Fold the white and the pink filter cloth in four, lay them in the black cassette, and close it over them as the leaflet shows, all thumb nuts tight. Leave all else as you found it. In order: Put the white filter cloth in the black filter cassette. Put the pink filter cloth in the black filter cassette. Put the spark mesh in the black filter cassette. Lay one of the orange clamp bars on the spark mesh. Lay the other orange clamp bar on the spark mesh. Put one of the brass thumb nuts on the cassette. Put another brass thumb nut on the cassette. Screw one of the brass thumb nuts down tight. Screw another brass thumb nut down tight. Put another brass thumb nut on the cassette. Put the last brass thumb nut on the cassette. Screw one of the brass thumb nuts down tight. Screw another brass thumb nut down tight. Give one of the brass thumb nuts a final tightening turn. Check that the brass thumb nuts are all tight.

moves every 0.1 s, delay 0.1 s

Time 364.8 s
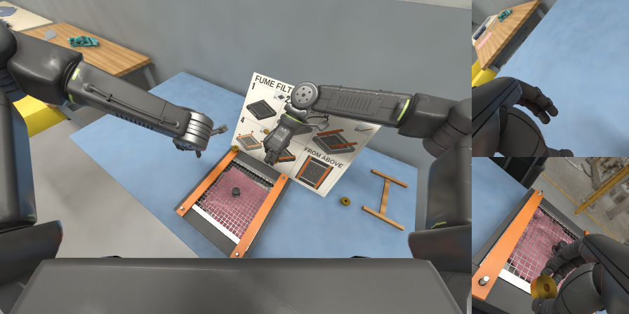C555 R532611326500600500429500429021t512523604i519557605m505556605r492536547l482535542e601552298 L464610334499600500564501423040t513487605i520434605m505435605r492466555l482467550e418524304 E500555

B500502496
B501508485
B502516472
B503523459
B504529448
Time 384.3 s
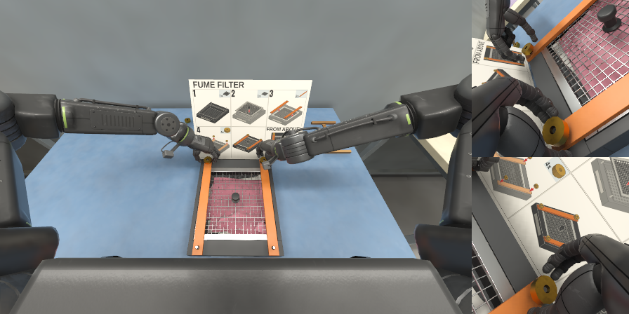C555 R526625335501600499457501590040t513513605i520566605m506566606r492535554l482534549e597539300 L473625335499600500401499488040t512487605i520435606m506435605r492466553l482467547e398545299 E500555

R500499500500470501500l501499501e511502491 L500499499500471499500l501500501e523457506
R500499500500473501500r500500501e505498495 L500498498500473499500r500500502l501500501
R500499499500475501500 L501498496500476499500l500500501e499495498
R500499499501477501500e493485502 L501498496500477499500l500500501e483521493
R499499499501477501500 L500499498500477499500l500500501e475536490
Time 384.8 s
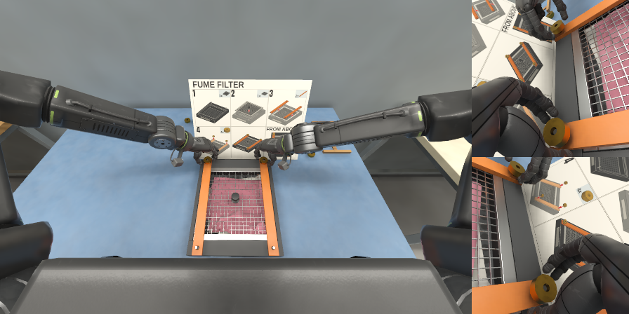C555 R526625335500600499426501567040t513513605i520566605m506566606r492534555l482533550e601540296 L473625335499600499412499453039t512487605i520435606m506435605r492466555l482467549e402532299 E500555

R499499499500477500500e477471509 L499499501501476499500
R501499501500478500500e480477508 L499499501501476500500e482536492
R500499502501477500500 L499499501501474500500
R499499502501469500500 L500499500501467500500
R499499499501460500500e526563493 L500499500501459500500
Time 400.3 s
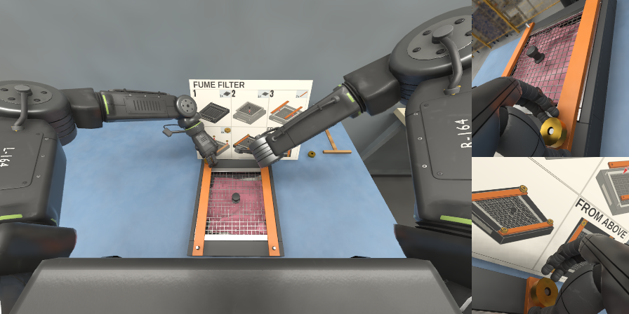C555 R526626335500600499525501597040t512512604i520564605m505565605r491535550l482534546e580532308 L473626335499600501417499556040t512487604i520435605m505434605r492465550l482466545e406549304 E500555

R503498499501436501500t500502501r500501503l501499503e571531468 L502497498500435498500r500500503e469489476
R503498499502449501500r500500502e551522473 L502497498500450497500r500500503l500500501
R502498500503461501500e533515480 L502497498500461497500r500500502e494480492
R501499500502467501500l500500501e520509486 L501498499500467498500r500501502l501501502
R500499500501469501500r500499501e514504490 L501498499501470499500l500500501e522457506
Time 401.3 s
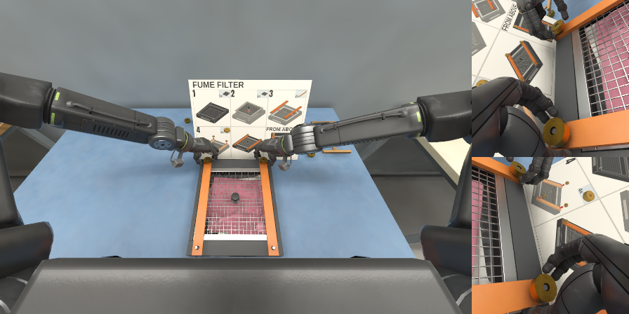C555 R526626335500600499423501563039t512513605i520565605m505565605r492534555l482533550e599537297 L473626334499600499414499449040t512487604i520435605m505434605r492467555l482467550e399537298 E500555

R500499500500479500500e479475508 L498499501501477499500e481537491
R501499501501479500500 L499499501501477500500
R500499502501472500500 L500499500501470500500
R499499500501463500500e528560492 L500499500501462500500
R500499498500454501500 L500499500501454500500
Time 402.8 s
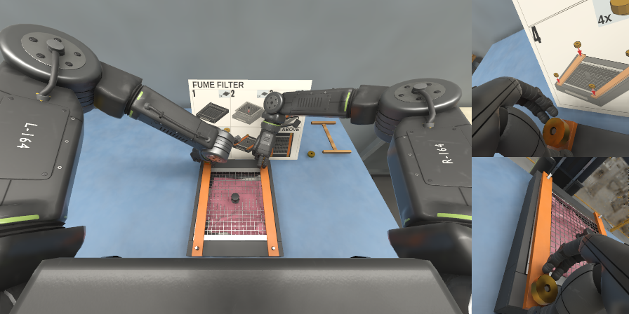C555 R526625334499600500467499406039t512513605i520565605m505565605r492534555l482533550e578550311 L473625335501600500578500438040t512487604i520435605m505434605r492467555l482467550e435533313 E500555

hold
hold
R500501499t500502500i499499501m500499501 L500500499t500498500i500502500m500502500e503498500
R500502499500501500500t500505500i499493501m500494501 L500501499500501500500t500493500i500507500m500508500e505496500
R500502499500502500500t500505500i500490500m500490500 L499501499500502500500t500497500i500503500m500503500e505497500
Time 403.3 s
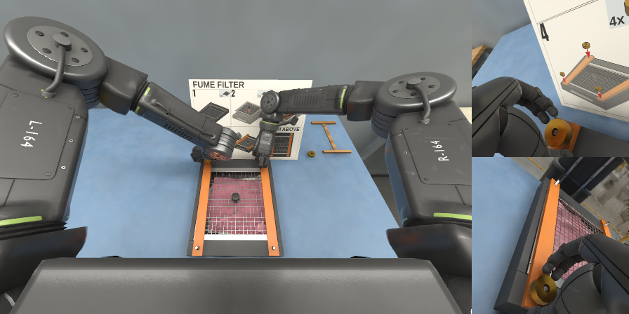C555 R526625335500600500470500405038t512514605i520565606m505565605r492534555l482533550e577550311 L473625335500600500580500440038t512486604i520436605m505435605r492467555l482467550e436532313 E500555

Rt500505500i500493500m500494500 L499501499500502500500t501488498i500505499m500505498r500499499l500500499e502498500
R500500499500502500500t500505500m500495500 L499500499500502500500t500499500i500502500m500502500r500499500l501500500e501500500
R500500499500506500500t500505500m500500499 L500500499500506500500t500502500i500504500m500504500e499498499
R500500500500525500500t500504499i500495499m500497499 L500500500500524500500i500503501m500503501r500500501
R500500500500546499500t502517495i499488497m500490497r500500499l500500499 L500500500500546500500t500492499i500503499m500503499
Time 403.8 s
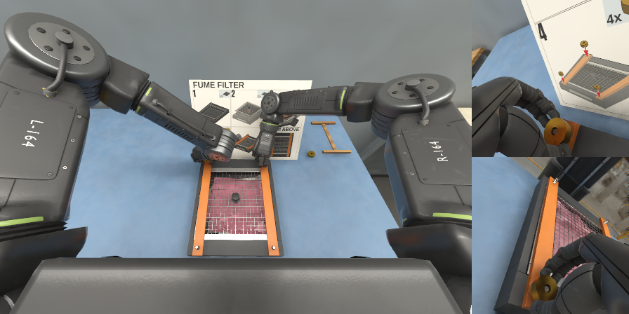C555 R526626335500600500466500406025t512521605i520558606m505559605r492534555l482533550e579550311 L473626335500600500577500436027t513482604i520442605m505442605r492466555l483467550e436531313 E500555

R500499499500563500500t503528488i498482494m499484494r500500497l500500498 L500500498499563500500t502475493i499511497m500510496r500500498l500500498e456495489
R500499499500572500500t505530486i497480493m499484493l501500498e555503470 L500499497499572500500t504461483i498517493m499516492e432510483
R500499499500576500500t505529488m499484493l501500498 L499499497500575499500t504460480i498518493m499517492l500500498e414526475
R500498499500574501500t507526490i496482494m500485494r500500498l501501498 L498499498501574499500i497519492m500519491r500500498l500500498e414534469
R499498499501563502500t507523492i496484495m500487496r500500498e530485477 L497499498502563499500t503463481r500500498e428531468
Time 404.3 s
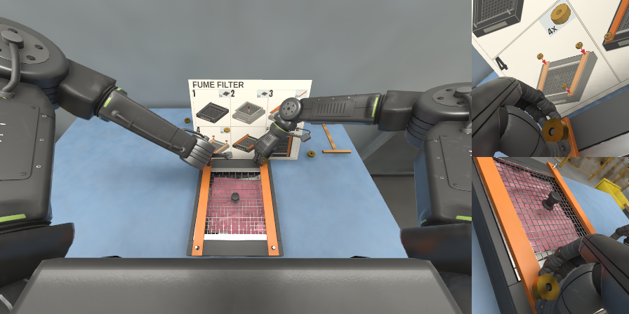C555 R526626335502600500407502464019t509524604i522556605m504556605r492534552l483533548e597548301 L473626335500600498503498400020t515477604i520445605m503445604r492466553l483467548e412535306 E500555

R500498499501550502500t507518494i496487496m500490497r500500498l500500498 L497499499502550499500t502467484i497518493m500517492r500500498l501500498e449523473
R500498499501539502500t505514496i497489497m500494498r500500498l500500498 L498499499502539499500t501471487i498515495m496515494r499500498l501500498e468515480
R500499499500533501500t503510498i498491498m500496499r500500498 L499499499501533499500t500477492i499511497m496512496r499500498e478508485
R500499499500531501500t501507498i499492498m501498499r500501498l500500498e476456506 L498499499501531499500t499482494i499509498m499509497r500500498l500500498e486503490
R500499498500527501500t500506498l500501499e482468505 L498499499500528499500t498485495i499508498m500508497r500499498e494498493
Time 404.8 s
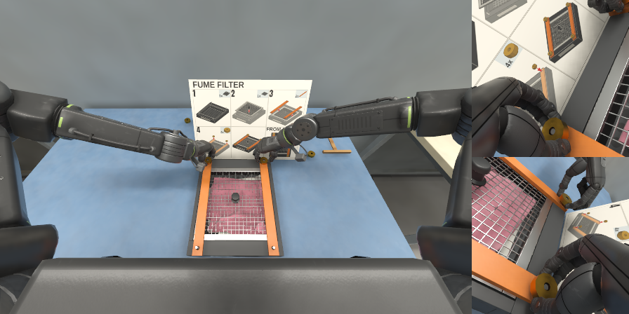C555 R526626335501600500404501527021t514522604i520557606m505555605r492534549l482533545e597536299 L473626335499600500443499418021t515477604i520444605m505444605r492466550l483467545e398541298 E500555

R499499497500524501500 L499499499500525499500t498488497i499507499m500507498r500499498l500499499e498494497
R499499497499521501500t500510498i498491498m500497499r500501500 L499499499500522500500i498509498m500510497l500499499e503490500
R499499498500521501500t503517496i498489497m500493498 L500500499500521500500t498482494i498513496m500512495r500499499
R500498499501522500500t506525491i498485495m499489495 L500500499500521500500i498512496r500499499l500499499e516479507
R500498499501522500500t506525491r499501499l500501499 L499500499500520500500i498510497m500511496e521475509
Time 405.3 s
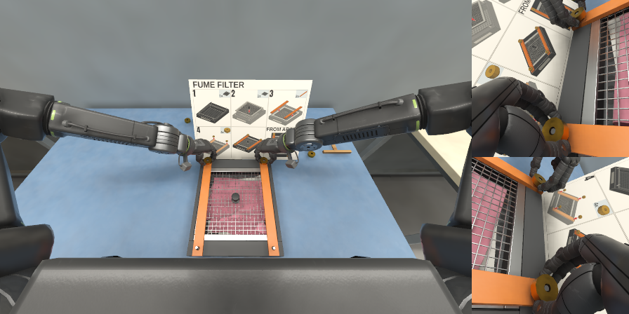C555 R526626334500600499415501553021t511522604i520556606m505556605r492535548l482534544e600538297 L473626334500600500421500439021t514477604i520444605m505443605r492465548l482466544e398538297 E500555

R500499499501522500500t506522493i497486496m499490497 L498499500500520500500t500481494i498510497e517482507
R499499499501525500500t506519494i497487496m500492497 L498499501501523500500t501479493i498511497m499512496l500499500
R499499499500530500500t506517495i497488496m500494498 L499500500501528500500m499513495
R499499499500535500500t505513496i498490497m501495498 L499500500500534499500
R499499499500538500500t504509498i499491498m501497499 L498499499499538499500t499480493m500511495
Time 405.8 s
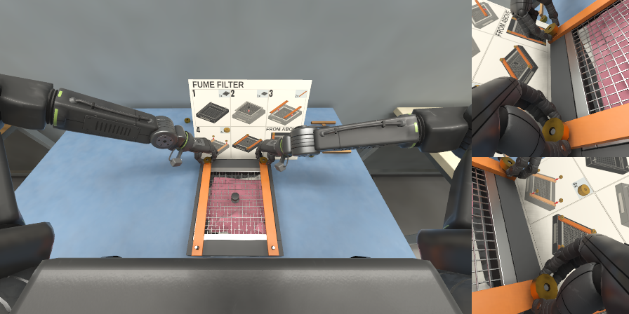C555 R526626335500600500436500577021t512522604i520556606m505555605r491536547l482535543e604548295 L473626335499600500406499465021t514478604i520444605m505444605r492464548l482465543e400536299 E500555

R499499499500547500500t504509498i499492498e483518515 L498499499499547499500t498480494i499510497m500510496e491535498
R499499499500558500500t504509498 L498499499499559499500t498481494
R498500498500568500500t504509498e447492538 L499500499499569498500t498483494m500510496e516523513
R497500498500573499500t504511498e420456545 L499500499498574498500t498483495m500511496
R498500499501576498500t504513497i499491498m500496499e401434542 L499500499498576498500i498510497e552511532
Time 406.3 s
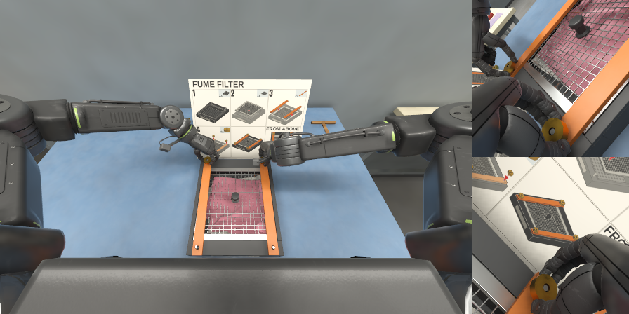C555 R526626335499600498497502600022t512521604i520556606m506555605r491536547l482535543e597554301 L473626335498600501405498530021t514477604i520444605m505443605r492464548l482465543e400552301 E500555

R500499500501576497500t506515496i498490497m500494498e398437530 L500499499498576499500e562495533
R501499500502561496500t508517495i498490497m499492497e420456516 L500499500499561499500e554489526
R501498500501539497500 L500499500499538500500t501481494i499508497
Rt509518494
R500498500500508499500t508520494i498489497m500492498
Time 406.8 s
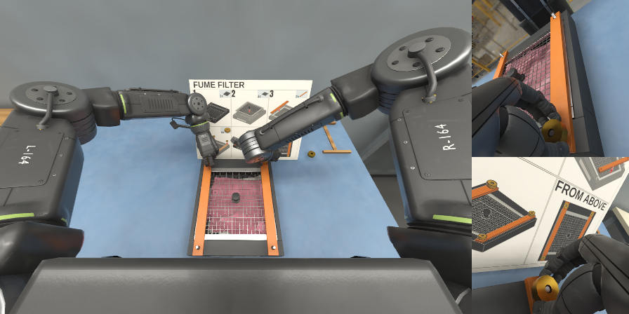C555 R526626335499600500577501564021t511521604i520555605m504555605r491536547l482535543e565534313 L473626335501600500465500594021t512478604i520446605m505444605r492464548l482465543e420552312 E500555

Rt507522493i499488496 Lt501484495i499507498m500509497r500499499
R499499500t506521494
Rt505519495i499489497m501494498
Rt505516496i498491498m501495498 Lt500486496i499506498m500508497
Rt502507498i499496499m500498499e497497500 Lt500493499i500503500m500504499
R499499500500499500500t500500499i500500499m499500500 L500499499500499500500t500501500i500499500m500499500
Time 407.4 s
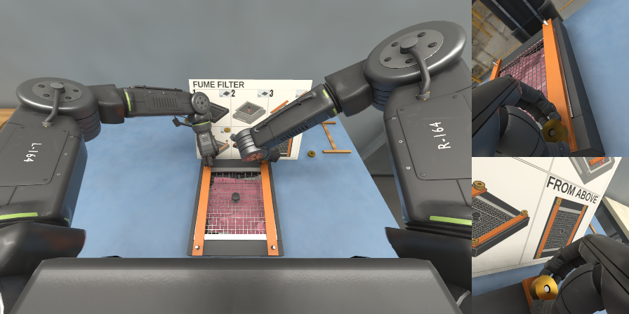C555 R526626335500600500579500561022t513521605i520555606m505555605r491536547l482535543e564534313 L473626335500600500468500595021t513478604i520445605m505444605r492464547l482465543e420552312 E500555

R499499500500498500500t500499500i500501500m499501500e495493499
R499499499500497500500t501499500i500502500m500502500 L500499499500498500500t500501500i500498500m500498500
R500499499499482500500t501499500i500502500m500502500 L500499499500482500500t500502500i500498500m500498500
R500499499499460499500t501497500i500504500m500504500 L500499499500460500500t500504500i500496500m500496500
R501499498499441500500t500492500i500508500m500510500r500500501l501498502 L500499499500441500500t500507500i500493500m500493500r500500503l500502502
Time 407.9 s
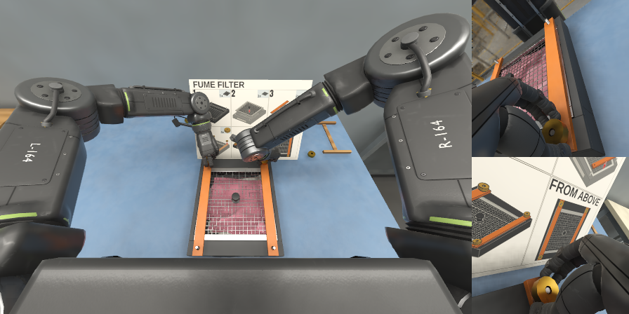C555 R526626335499600500576500565027t512518604i520557606m504557606r491536547l482535543e563532312 L473626335500600500464500593026t513481605i520443605m505441605r492464547l482465543e420551311 E500555

R500498497500430500500t500494500m501508500r501497503l500499502e559505485 L500498498500430500500r500502505l500501502
R500498496500426500500t500497500r500498505l500498505e579522478 L500498498500425500500t500503500i500496500r500503504l500502505
R500498497501424501500t500501500r500499503e588534470 L500498499500424499500i500498500r500502504l500501503e458484470
R502498498502434501500r500500502l500500502e575533468 L501498499500433498500r500500503l500500501e468485475
R503498499502447501500r500500502l501500501e555525472 L502497499501447497500r500499503l501500501e479487482
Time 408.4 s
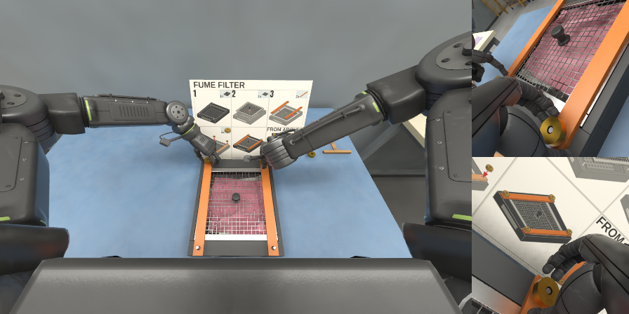C555 R526626335500600498488502599040t513513604i520565606m505566606r491534552l482533548e591537303 L473627335497600500402497522039t513487605i520435605m505434605r492466552l482467547e400547300 E500555

R503498500502460501500l501500501e537518478 L502497498501460497500r500500502l501501502
R501499500501467501500r500500502l501499502e525510484 L501498498501467498500
R501499500501470501500r500500502l500500502e515505489 L501498499500470499500r500501501e519459505
R501499500500472501500e508499493 L500498498500472499500l500500501e524458507
R501499500500474501500e503495496 L501498497499475499500e513477503
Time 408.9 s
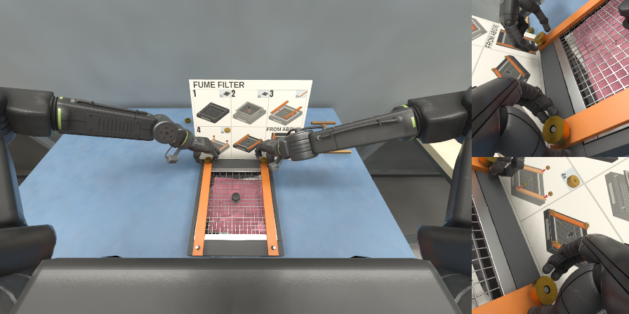C555 R526626335501600500439501579040t513513604i520565606m505566606r492534555l482533550e601541297 L473626335499600500405499468040t513487605i520435605m505434605r492466555l482468549e402535299 E500555

R500499499500476501500 L501498496499477499500e493505496
R499499499500477501500 L501499497499478499500
R498499499500478500500e478472509 L500499499501478499500
R499499499500479500500e477473509 L499499501501477500500e479538490
R501499500501479500500e485484506 L499499500501477500500
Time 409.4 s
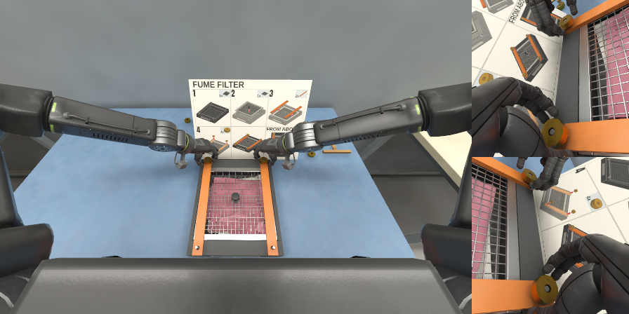C555 R526626335500600499418501557040t513513604i520565606m505566606r492534555l482533550e599536298 L473626334500600499418499443040t513487605i520435605m505434605r492467555l482468550e398539297 E500555

R500499501501476500500 L499499500501473500500
R500499501501467500500 L500499500501466500500
R500499499500458500500e526566493 L500499500501458500500
R501498497499448501500 L500499500501449500500
R502498497499438502500 L501499499501439500500e529513525
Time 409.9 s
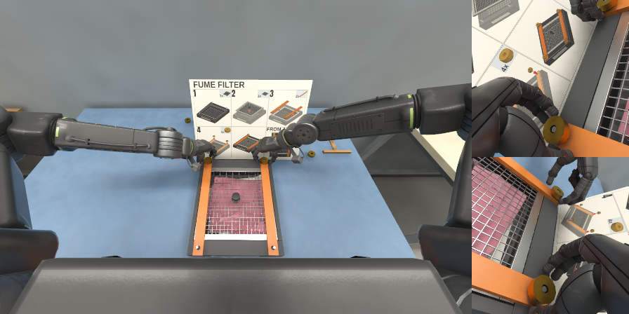C555 R526626335503600500403502524040t513513604i520565606m505566606r492534555l482533550e601542298 L473626335500600499447499415040t513487605i520435605m505434605r492467555l482468550e394551296 E500555

R500498498499430503500 L501499499501432500500e550494537
R499498498499425503500e461521530 L502499499501427500500e577460546
R498499498499424502500e449509532 L501499500501425501500e595439542
R499499498499423501500e438492534 L498498500501423503500e602435531
R499498498499434500500e438480528 L496496500502433504500e586451518
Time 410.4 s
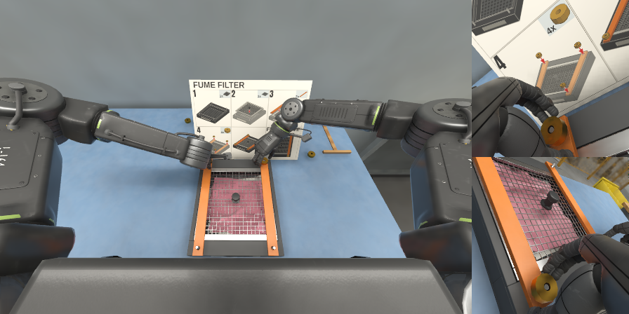C555 R527626335501600501421501438040t513513604i520565606m505566606r492534555l482533550e593556304 L474627334503600498532497405040t513487605i520435605m505434605r492467555l482468550e414546309 E500555

R499498499500455500500 L497496499502454503500m500501500e557470508
L498496499
hold
hold
hold
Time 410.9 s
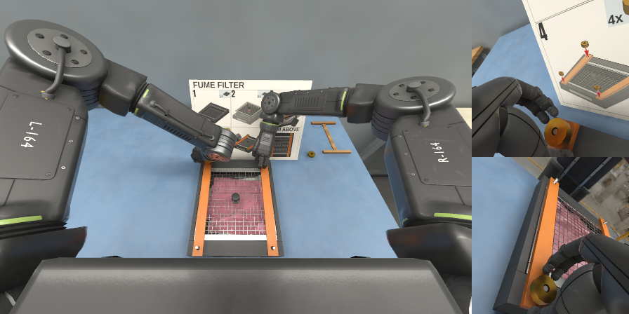C555 R526626335499600500470500405040t513513604i520565606m505566606r492534555l482533550e578551311 L473626335501600500580500440040t513487605i520435605m505434605r492467555l482468550e436533313 E500555

hold
R500500499t500505500i500495500m500494500 L499501499t500495500i500505500m500505500
R500502499500501499500t500511500i500489500m500489500 L499502499500501500500t500489500i500510500m500510500e505498500
Rt500506499i500497499m500497499 Lt500495499i499502500m500502500e505498500
R500501499500502500500t501519496i499491498m500491497r500500498l500500498 L499501499500502500500t501482495i499508498m500508497r500499498l500499499
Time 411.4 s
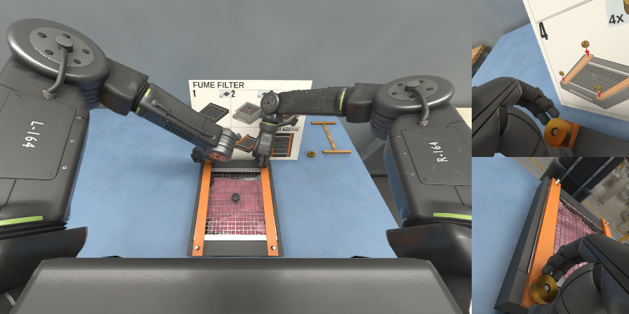C555 R526626335500600500470500405031t513518604i520561606m505561606r492534555l482533550e578551311 L473626335500600500580500440031t513482605i520440605m505439605r492467555l482468550e436533313 E500555

R500500499500502500500t500505499i500495499m500496499r500500501l500500499 Lt503470488i498513496m500513495r500500497l500500498
R500500499500506500500t502520494i499487497m500488496r500500499l500500498 L499500500500505500500t504463483i498518494m500517493l501500498
R500500499500522500500t504533485i498481494m499482493r500500498l501500498e513497495 L499499500500522500500t505463482i498518494r500500498l501500498
R500500499500540500500t505538481i497479493m499480491 L499499501500542500500t506462481i498519493m499515494r500500498l501499498
R500500499500555500500t505538480i497480492m499480491r500500498l501501498e540501482 L499500500500557500500t506462480i498519493r500500498l500500498
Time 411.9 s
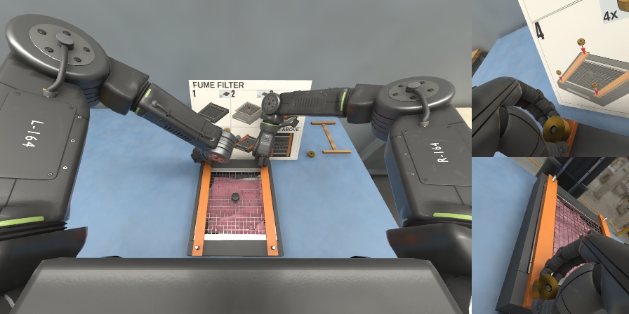C555 R526627335500600500458500409020t512523604i520556605m505557605r492534553l482533548e581550310 L473627335500600500572500430020t512477604i520444604m506445603r492466552l483467547e435531312 E500555

R499500500500562500500i497480492r500500498l501500498 L500500500500565500500r500500498l500500498e444506486
R499500500500565500500t504532485i498483494m500482493r500500498l500500498e548503472 L500500499500568500500t506463481i497518494m500514494r500500498l500500498e423523480
R499500501500566501500i497483494r500500498l500500498 L500500499500569500500t506466483i497517494m500513494r500500498e415536474
R500500501501566501500t503529488i497486495m499484494r500500498l500500498e535489474 L499500499501569499500t506468486i497516495m500512495r499499498e419539467
R500500501501564501500t502524491i497489497m498487495r500500498l500501498e525482479 L499500499501567499500t505471488i498515495m500511496l500499499e434535466
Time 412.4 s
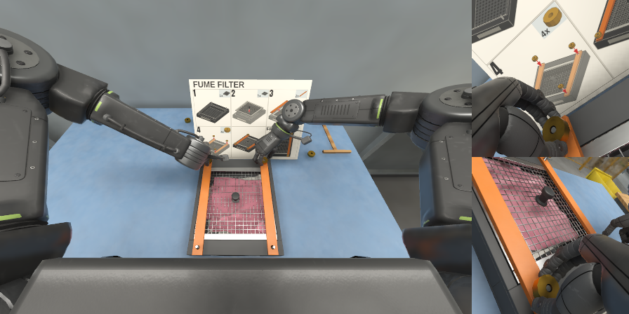C555 R526626335502600500407502462020t513523604i521555605m506556605r492533551l482533545e596549303 L473626335500600498503498400020t512476604i520443605m505445604r492466550l483467545e416534308 E500555

R500500501501554502500t501519493i498491497m499489496r500501498 L499500499502557499500t505472489e452525471
R500500501501542502500t501517495i498491498m500490497e497469497 L500500499502544499500t504474489r500499499e471514480
R500500501501533502500t500517495m500491497r500501499l500501499 L501500499501535499500i499517495l500499499e484506488
R501500500500527501500t500523492i498489497m499488495r500501499e480464506 L501501499500530499500t501474489r500499499
R501500499499525501500t501525491i498490497 L501500498500528499500e503489500
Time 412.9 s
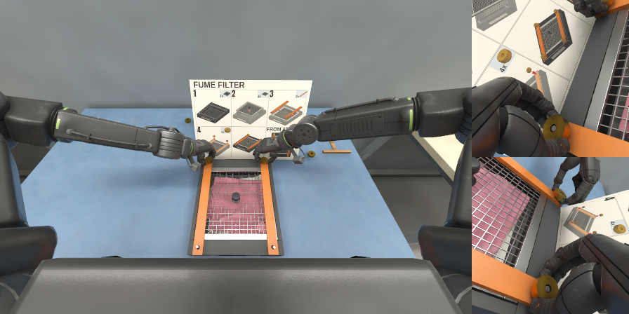C555 R526627335501600500405501532022t514521604i521554605m506557605r492534548l482534543e600539299 L473627336499600500436499423020t515475604i519441605m504444604r492465548l482466543e397543298 E500555

R501500500500523501500i498491497e513517494 L502500498500526499500t501473488i498519494m500512495r500499499
R501500500501522500500m500490496r499501499 L503501497500524499500
R501500501502521500500e520535491 L502500497500522500500e526469511
R502500501501521500500t504526491i498490497m500489496 L501500498500520500500e520480509
R502500501501520500500t504525491 L501500499501519500500
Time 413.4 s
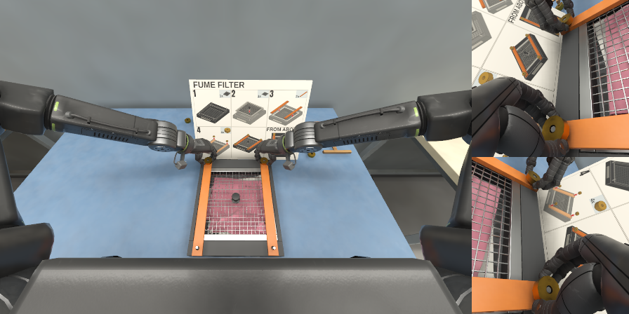C555 R526627334500600499421501561021t511522604i520554605m505556605r491536547l482535542e604544295 L473627335500600499412500452020t513476604i519442605m504445604r492464547l482465543e403533299 E500555

R502500501501520499500 L501500498501520500500
R501500501501520499500 L501500497500521500500
R501500501501530499500t504523492i498490497 L501501497499531500500
R501500501501544500500 L501501497499546500500t499473488i499518494
R502500501501556500500t505522493i498491497e481522517 L500500496499559499500e504548509
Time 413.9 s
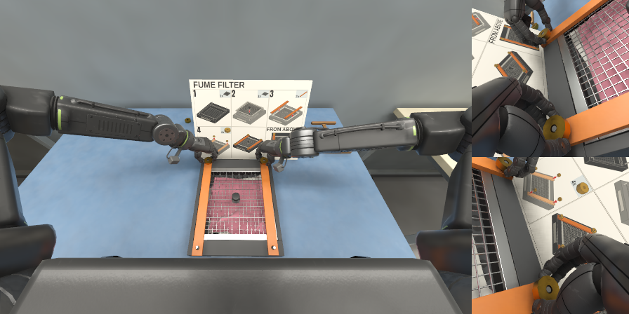C555 R526626335500600499444501583021t511522604i520554605m506556605r491536547l482535542e605552295 L473627336498600500402498480020t516476604i519442605m504446604r492464547l482465543e398546298 E500555

R502500501501563500500e466511527 L500500496499566498500e518537516
R502500500501552499500e465501527 L500500495499555497500t497472488i498520494e523524518
R502500500501534499500 L500500495499536498500t497471487i498522493m501511495
Lt495470486i498523492
R503500499501507499500t510522493i498493498m499489496 Lt493472487i498522492
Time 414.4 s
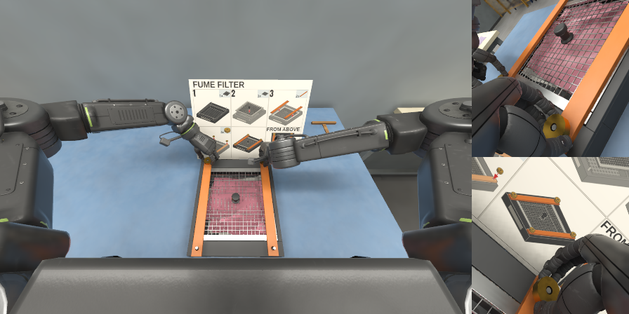C556 R526626334499600499503501600021t508521604i520553605m506556605r491536547l482535542e596554301 L473626335500600500410500543019t518474603i520440606m503447603r492464547l482465543e403555302 E500555

Ri498494498 Lt492474488m502510496
R503500499t512521493 Lt491475489i498522493m502509496
Rm498490496 Lt490475489i498521493
R503500499500506499500t512521493e494496505 L500500494499507500500t489476489m502508496
R503500499500512499500t511523492m498489496e487492508 L500500494499513500500t488476489i499520493
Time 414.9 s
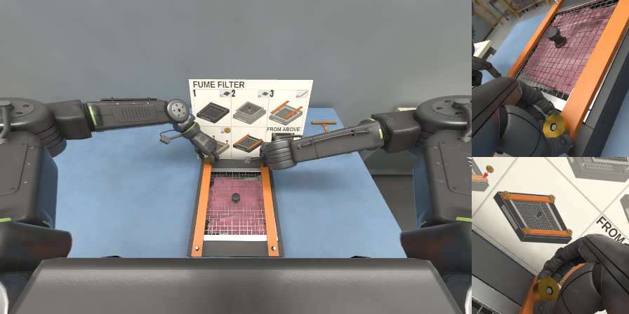C556 R526626334499600500509500600021t510521604i521553605m506557605r491536547l482535542e595554303 L473626335500600500413500549019t519475604i519440606m502447603r492464547l482465543e404555303 E500555

R503500499500518499500t511525491i498492497m499487495e479488512 L499500494500519500500
R503500499500521499500t511527490i498491497m499486495e474481514 L499500494500523501500t488474488i499521493
R502500499500519499500t511526490e474481513 L499500494500520501500t488472487
Ri497488496m499490496 Lt503471487i499520494m502508496
Rt509525491i497488496m500493497 Lt513482493i498516495m501504498
